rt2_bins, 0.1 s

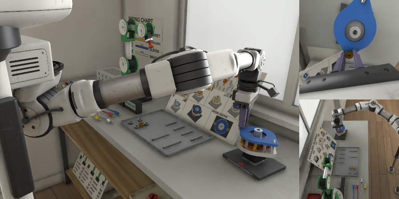R 827 -249 129, 0 0 -100, -99 -17 0, 24. Base. Camera -10 -605 538, 67 65 -36, 69 -72 0

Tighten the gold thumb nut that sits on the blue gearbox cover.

0 128 128 128 128 128 108 230 128 128 128
